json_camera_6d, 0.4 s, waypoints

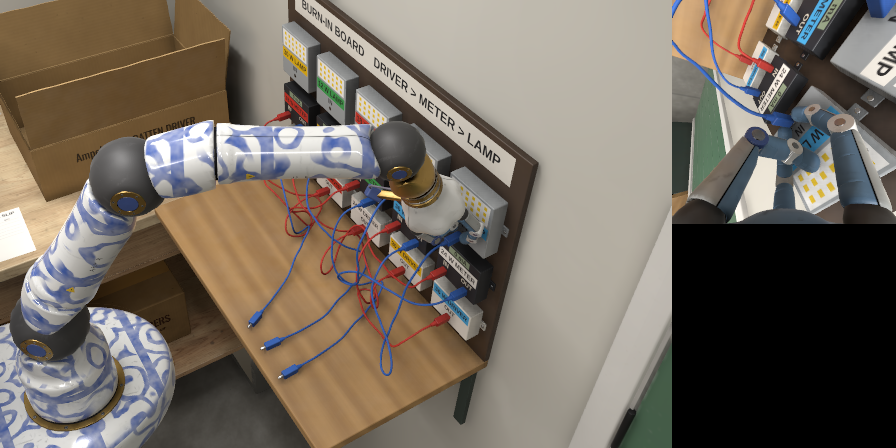R 178 18 1140, 41 43 80, 72 -70 0, 26, tips 0 28 102, 17 9 146, -12 8 146. Base. Camera 1053, 2 -73 -68
{"arm": {"position": [0.178, 0.018, 1.140], "rotation": [-0.562, -0.574, 0.596, 0.717, -0.697, 0.004], "gripper": 0.026, "thumb": [0.000, 0.028, 0.102], "index": [0.017, 0.009, 0.146], "middle": [-0.012, 0.008, 0.146]}, "base": [0.000, 0.000, 0.000]}

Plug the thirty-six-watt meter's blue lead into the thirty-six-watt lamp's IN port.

{"arm": {"position": [0.176, 0.017, 1.139], "rotation": [-0.548, -0.583, 0.600, 0.731, -0.682, 0.005], "gripper": 0.031, "thumb": [0.000, 0.028, 0.102], "index": [0.017, 0.009, 0.146], "middle": [-0.020, 0.011, 0.147]}, "base": [0.000, 0.000, 0.000]}
